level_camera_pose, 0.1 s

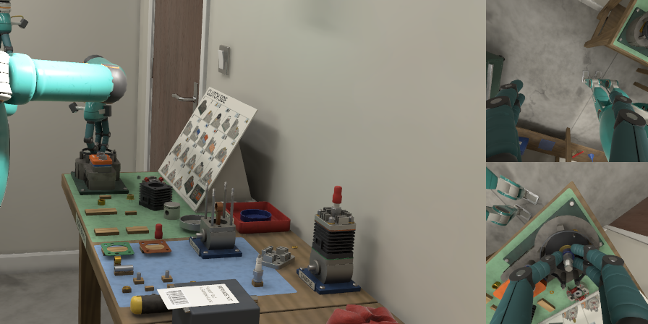R -390 456 2026, 2 100 2, 28 -3 96, 10, tips 0 -14 146, 12 14 147, -12 13 147. L -701 241 2162, 0 100 0, 63 0 -77, 126, tips 0 75 145, 12 -74 147, -12 -74 147. Base. Camera 544, 1 22 97, 100 -6 0
R402614756502600502528497596010t500500500i500500500m500500500 L325560791500600500563500423126t500500500i500500500m500500500 B500500500

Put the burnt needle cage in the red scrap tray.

R402613756502600502528497596000t500512495i500491496m500492497
